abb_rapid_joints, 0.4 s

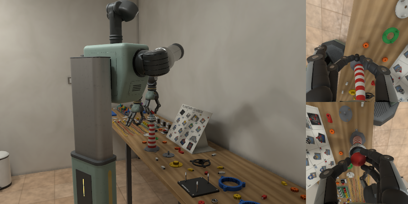R joints 103 -15 -113 71 -69 20 27, 500 139 267, -1 0 -100, -86 50 1, 34, tips 0 -23 144, 23 16 145, 0 28 147, -23 16 145. L joints 94 45 -120 95 -62 0 -60, 525 297 158, 0 0 -100, 94 -33 0, 8, tips 0 14 144, 23 -80 145, 0 -12 145, -23 -88 141. Torso joints 844. Base. Camera -830 -944 602, 77 62 -15, 63 -78 -1
T_ROB_R: MoveAbsJ [102.6,-14.7,-112.6,70.9,-69.2,20.1,27.1], vmax, fine, tool0;
T_ROB_R: g_MoveTo 33.6;
T_ROB_R: Set_thumb [0.0,-22.8,144.4];
T_ROB_R: Set_index [23.0,16.1,144.6];
T_ROB_R: Set_middle [0.0,28.5,146.9];
T_ROB_R: Set_ring [-23.0,15.9,144.5];
T_ROB_L: MoveAbsJ [93.9,45.3,-120.1,95.3,-62.5,0.3,-60.0], vmax, fine, tool0;
T_ROB_L: g_MoveTo 7.8;
T_ROB_L: Set_thumb [0.0,13.6,143.9];
T_ROB_L: Set_index [23.0,-80.0,144.7];
T_ROB_L: Set_middle [0.0,-12.0,145.4];
T_ROB_L: Set_ring [-23.0,-87.5,141.0];
Set_torso [843.7];
Set_base [0.0,0.0,0.0];

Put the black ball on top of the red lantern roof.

T_ROB_R: MoveAbsJ [102.1,-14.9,-112.9,70.7,-68.9,19.7,27.0], vmax, fine, tool0;
T_ROB_R: g_MoveTo 18.2;
T_ROB_R: Set_thumb [0.0,-13.0,141.5];
T_ROB_R: Set_index [23.0,13.7,143.8];
T_ROB_R: Set_middle [0.0,13.2,142.7];
T_ROB_R: Set_ring [-23.0,14.3,143.5];
T_ROB_L: MoveAbsJ [93.9,45.3,-120.1,95.3,-62.5,0.3,-60.1], vmax, fine, tool0;
T_ROB_L: g_MoveTo 0.0;
T_ROB_L: Set_thumb [0.0,-3.0,136.1];
T_ROB_L: Set_index [23.0,-79.9,144.8];
T_ROB_L: Set_middle [0.0,12.1,133.4];
T_ROB_L: Set_ring [-23.0,-90.0,139.7];
